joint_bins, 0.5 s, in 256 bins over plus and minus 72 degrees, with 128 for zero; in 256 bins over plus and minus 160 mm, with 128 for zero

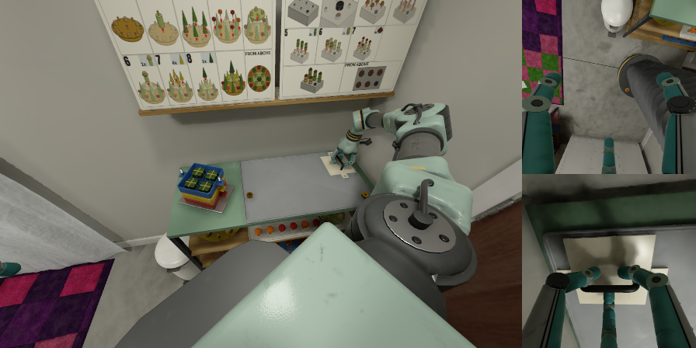R joints 84 81 -122 52 -83 66 10, 322 -749 34, 6 -4 -100, -45 89 -6, 29, tips 0 -23 146, 20 11 146, -19 11 147. L joints 112 61 -87 124 -114 128 -60, 369 287 336, 0 0 -100, 19 -98 0, 142, tips 0 82 147, 71 -41 147, -71 -41 147. Torso joints 399. Base. Head -39 48. Camera 86 -52 633, 52 -42 -75, -63 -78 0

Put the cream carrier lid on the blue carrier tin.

128 128 128 128 128 128 128 31 128 135 128 123 125 128 133 125 128 128 128 128 128 128 128 128 255 128 128 128 128 128 128 128 128 128 128 128 128 128 128 128
